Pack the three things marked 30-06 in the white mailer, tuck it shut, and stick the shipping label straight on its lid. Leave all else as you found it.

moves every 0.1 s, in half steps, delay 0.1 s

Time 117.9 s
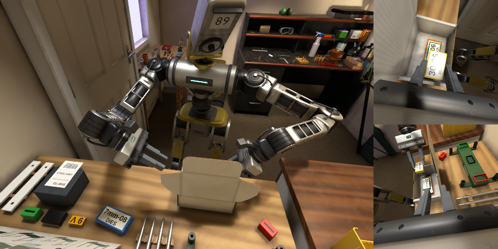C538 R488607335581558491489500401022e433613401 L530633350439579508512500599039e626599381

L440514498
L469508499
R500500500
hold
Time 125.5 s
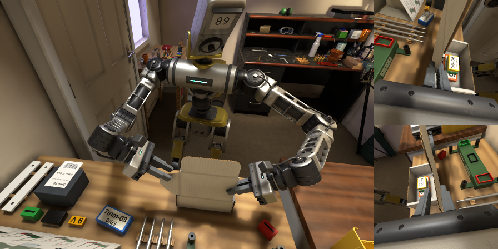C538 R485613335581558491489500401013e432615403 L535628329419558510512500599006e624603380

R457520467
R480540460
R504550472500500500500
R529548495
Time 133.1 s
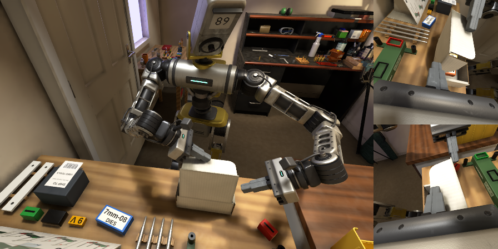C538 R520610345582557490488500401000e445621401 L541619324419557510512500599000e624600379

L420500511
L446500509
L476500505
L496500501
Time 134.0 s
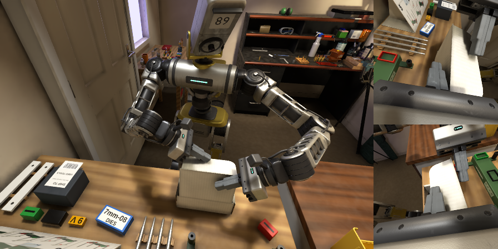C538 R520610345582557490488500401000e445621401 L524619326419557509512500599000e617601373

R518538539485512504500 L497500535
R513540540485512504500 L500502536
R509546538484514505500 L501506537
R506550534483516508500 L501510537
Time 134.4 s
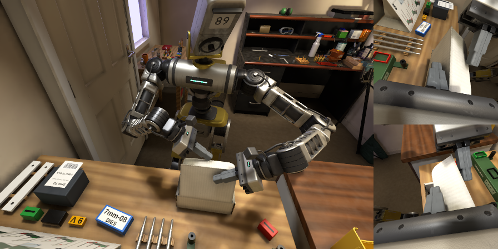C538 R523618354579557476480488403000e441632411 L524619334419557510512500599000e621601377

R505552529483514508500 L500514536
R505552524485514509500 L501516534
R503550518486514508500 L502518532
R503546513486514508500 L502518529
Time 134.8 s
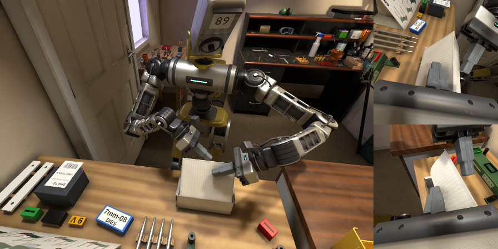C538 R524628360572557461470475408000e440639420 L524622342419557510512500599000e625601380

R502544509489512509500 L501518524
R501540504490512507500e512526531 L501518522
R501534502494512505500e522528531 L499518518
R502526499495510504500e525526529 L499516516
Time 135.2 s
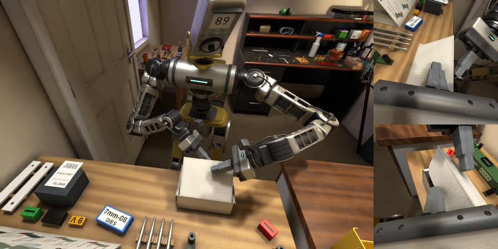C538 R525636362565557450464466413000e442645427 L524626347419557510512500599000e627602383

R502516499497508502500e524518522 L500514513
R500508500498508504500e523514517 L500514510
R501502504e522512516 L500514510
R502496509e521512514 L501516512
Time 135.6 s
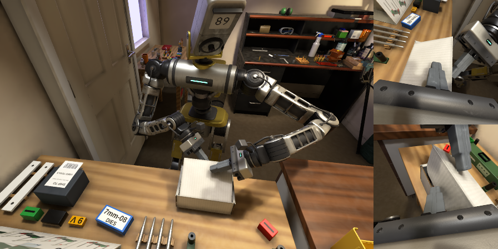C538 R525639362560558445459463416000e447648432 L524628349418557510512501599000e628601384

R505486519500500497500e525516516 L500520513502502499500
R504476528505500494500e531516517 L500520513
R490464530511496491500e514506505 L500522513
R472454526516490488500 L501526514
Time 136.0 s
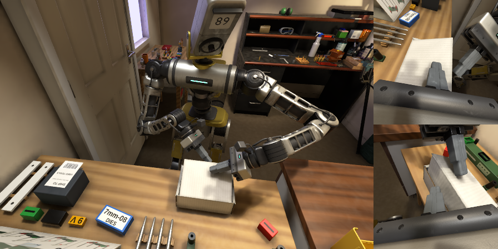C538 R525636367562558447458467415000e451651434 L524632351419557510513500599000e629602385

R453446521519486485500 L501532514
R445448517520486487500 L501532512
R463466511514492492500 L500528507
L501524504
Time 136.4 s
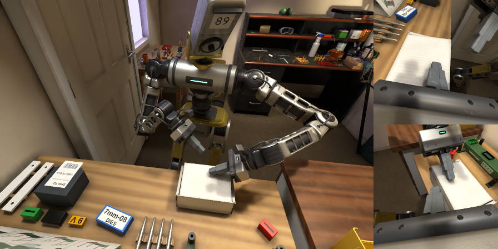C538 R517626370571557459463480409000e447648431 L524637353419557511513500599000e630603387

R500500500 L501516502
L502510499
hold
L500500500
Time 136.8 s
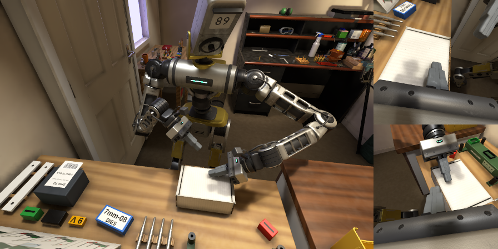C538 R515625371572558461464483408000e446648430 L524641354419557511513500599000e630604387

L498482501
L500466500
L500454500
L500454500
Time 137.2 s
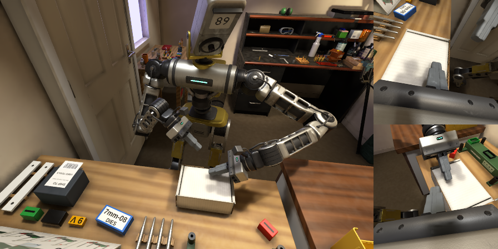C538 R515625371572558461464483408000e446648430 L524636354419557511513500599000e630602387

L500470500
hold
hold
hold
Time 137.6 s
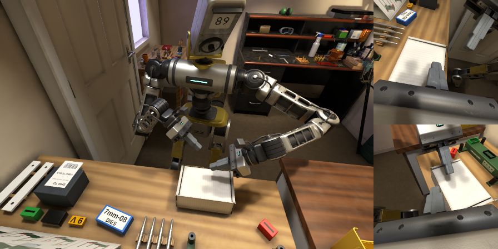C538 R515625371572558461464483408000e446648430 L524631354419557511513500599000e630601386

R474504492494502502540 L531496484500500493536
R445510487486506505500 L564492468497500487500
R415514482480510510500 L579490462496500485500
R397518478477512513500 L579492465498500484500
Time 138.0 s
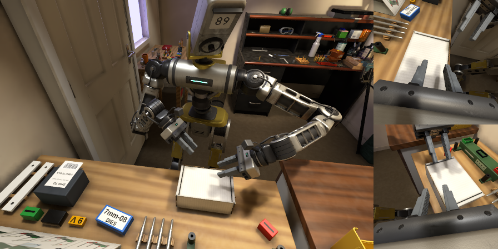C538 R505627369568557453461474412040e440648436 L535630349423563510513500599036e633597389

R388520475477514515500 L578490463498500484500
R385520478475514517500 L574492466499500486500
R385520482475514519500 L547496479500500490500
R383522486476514521500 L517498492
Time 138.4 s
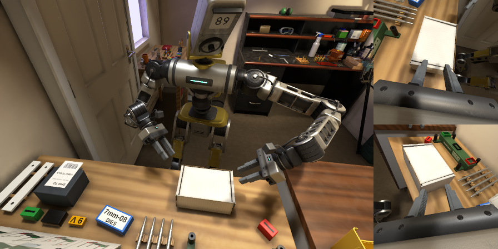C538 R480631364556554437457454422040e428646451 L549628343430570509513500599036e636594392

R383520492477516520500
R384520496479516521500
R383518499479516526500
R383518502479516529500
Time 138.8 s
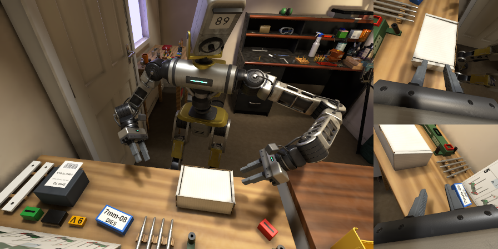C538 R455635362539550423458435436040e421642467 L550628342430571509513500599036e636594392

R382516507479516529500
R383514512482516529500
R383510515483516531500
R383508519484514532500
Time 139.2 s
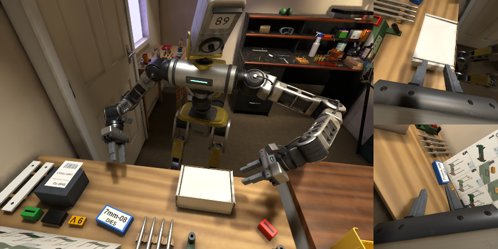C538 R430638364520545413468419451040e419637480 L550628342430571509513500599036e635594392

R386506522484514532500
R387504524484516532500
R388504525486516534500
R391502526488514534500
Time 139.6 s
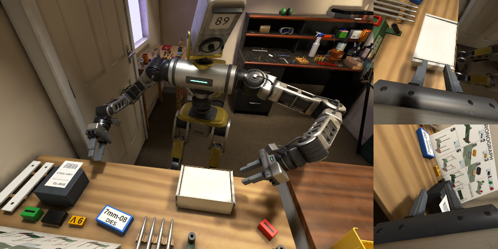C538 R409638369503538408482409462040e419634488 L550628342430571509513500599036e635594392

R411500523491512527500
R437498516492508519500e495484516
R466500508496504511500e495490509
Re498498501
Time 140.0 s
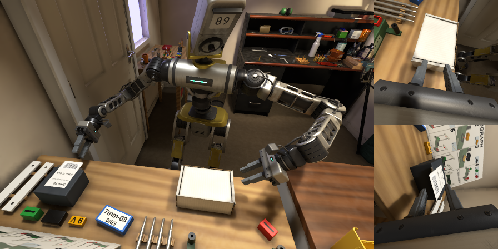C538 R392638373490531405496405469040e419631493 L550628342430571509513500599036e635594392

hold
L500500500
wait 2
R502500499
hold
R502500499
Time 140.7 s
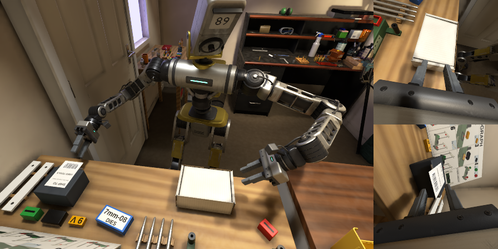C538 R392638373490531405497405469040e418630493 L550628342430571509513500599036e635594392

hold
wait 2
R497504487500502500500
R495508471
R495510461
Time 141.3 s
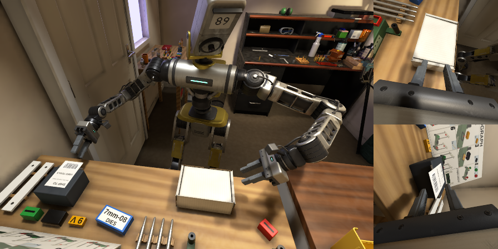C538 R392639371489531406497405469040e418632490 L550628342430571509513500599036e635594392

R495510461
R495506471
R498504481
R498502491
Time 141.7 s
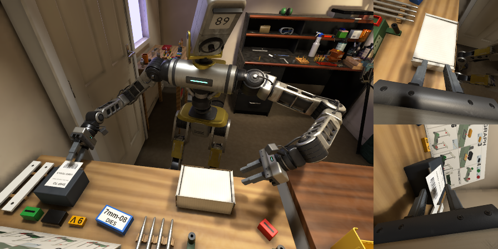C538 R391641364489531406497405469040e417634484 L550628342430571509513500599036e635594392

hold
hold
R500500500500500500460
hold
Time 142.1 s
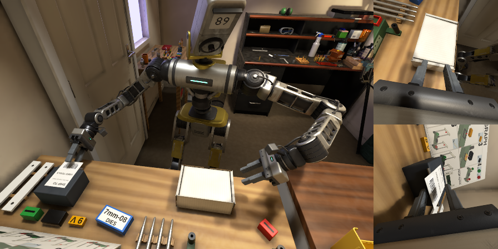C538 R391641363489531406497405469029e417634484 L550628342430571509513500599036e635594392

hold
hold
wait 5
R500500503
hold
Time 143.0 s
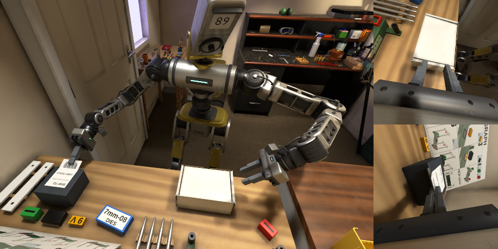C538 R391641363489531405496405470000e417634483 L550628342430571509513500599036e635594392

hold
R498484501
R498464501
R500448503
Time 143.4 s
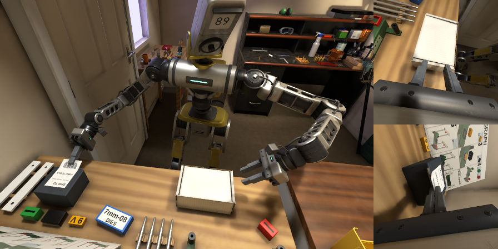C538 R391639363489531406496405469000e416634483 L550628342430571509513500599036e635594392

R503440500e481482495
R510432497500496500500e474476492
R521428494500492500500
R553432490500480500500
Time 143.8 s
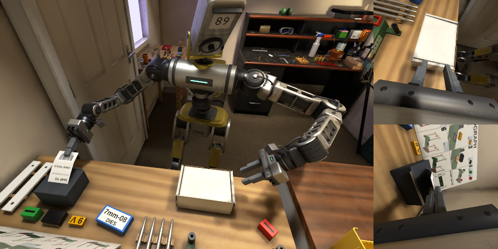C538 R392625363490531405497405469000e411629482 L550628342430571509513500599036e635594392

R585442483500468500500
R604460481500460500500
R609474482500460500500
R612486482500460500500
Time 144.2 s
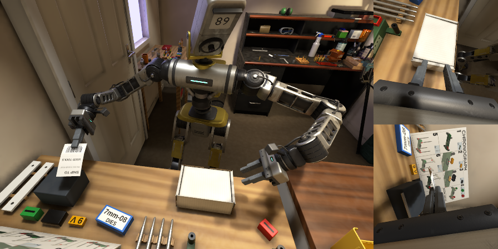C538 R410615360512531406504405469000e405623478 L550628342430571509513500599036e635594392

R612490482499460498500
R612494482499460498500
R613496484500460500500
R613498484500460500500
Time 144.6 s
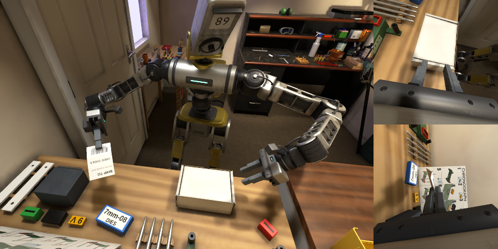C538 R434613356539531413512405472000e403623468 L550628342430571509513500599036e635594392

R613500484500460500500
R613502484500458500500
R612502485500458500500
R612504485499460498500
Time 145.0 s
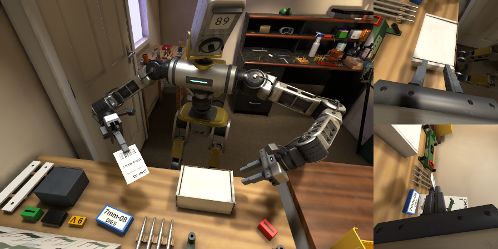C538 R455613353560531426520405476000e405626457 L550628342430571509513500599036e635594392

R610506486499462498500
R609508487500460500500
R607510488500460500500
R607514488500460500500
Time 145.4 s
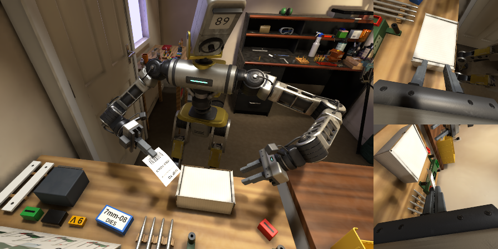C538 R482614350581531450526405484000e416632435 L550628342430571509513500599036e635594392

R605518490500462500500
R601526490500462500500
R594532491500462500500
R575530493500468500500
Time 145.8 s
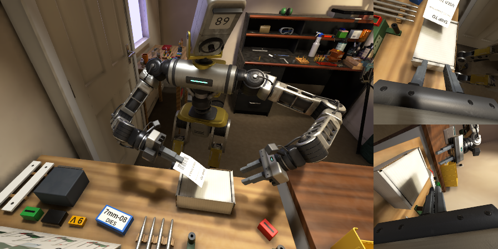C538 R504619348592531475530405492000e429633420 L550628342430571509513500599036e635594392

R554526494500478500500
R528516496500490500500
hold
R500500500500500500500
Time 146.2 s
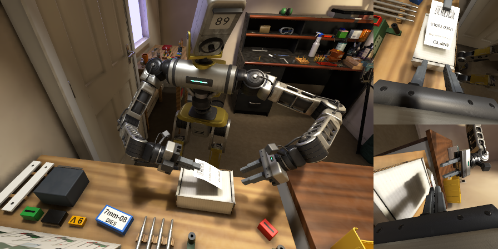C538 R514624347594531488530405496000e434633415 L550628342430571509513500599036e635594392

hold
R500502500
R502518499
R504534499
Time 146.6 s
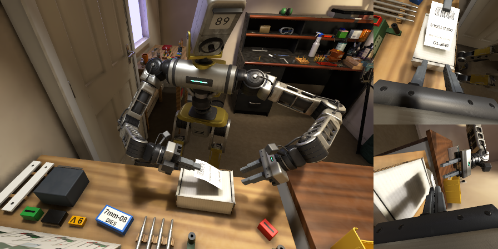C538 R514625347594531488531405496000e435633415 L550628342430571509513500599036e635594392

R503532500
R499524498
R490528500
R487536503
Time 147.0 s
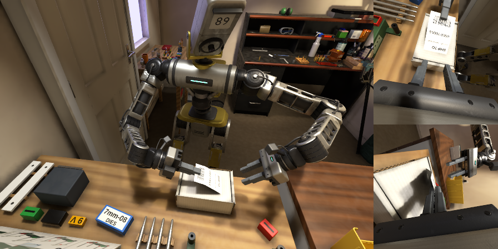C538 R514631347594531488530405496000e436635417 L550628342430571509513500599036e635594392

R484536502
R488532501
R493524500
R496516501
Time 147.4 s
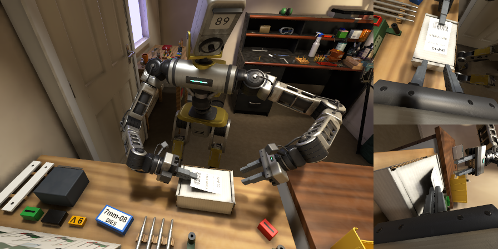C538 R511638347594531488530405496000e435637420 L550628342430571509513500599036e635594392

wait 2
R500500500
hold
R500500500500500500510
R500496500
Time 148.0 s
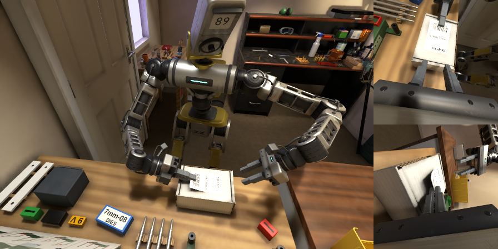C538 R511639347594531488530405496000e435638420 L550628342430571509513500599036e635594392

R500494500
R500492500
R497492500
R481490502
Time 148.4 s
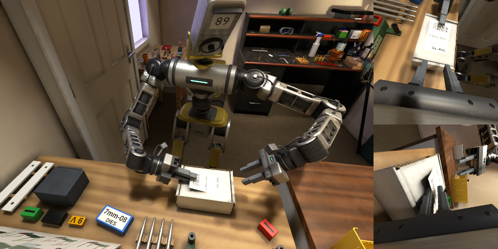C538 R511638347594531488530405496010e435637420 L550628342430571509513500599036e635594392

R461486505 L493502500
R449482506 L462510504
R448476507 L430520508e474518467
R443468508 L416530512e464528460
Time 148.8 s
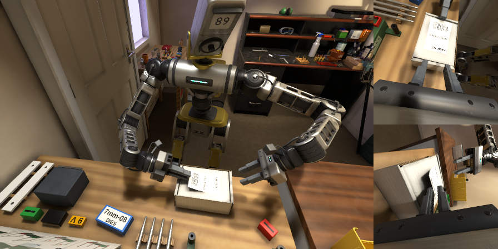C538 R504635348594531488530405496010e432636422 L547629343430571509513500599036e634595390

R438458507 L419536512e461534462
R436454509 L437540510e469530473
R438456507 L459538506
R449464506 L481534502
